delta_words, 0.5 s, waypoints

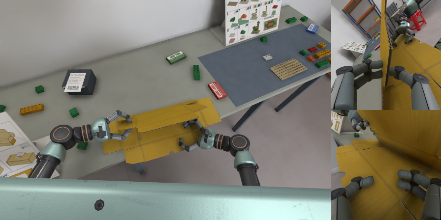R 72 669 275, -86 33 38, 35 -14 93, 46, tips 0 -32 129, 12 31 131, -12 31 131. L -133 588 278, 91 24 34, 11 65 -75, 0, tips 0 4 127, 12 -12 130, -12 -12 130. Base. Head 2 60. Camera 683, 0 86 50, 100 0 0

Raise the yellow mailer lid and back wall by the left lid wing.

R down 10 tipnear 1 open 5t500499501i500500500m500508503 L left 13 up 29 away 50 tipnear 24 ccw 7 tipright 9t500492495i500505498m500509496 B500500500
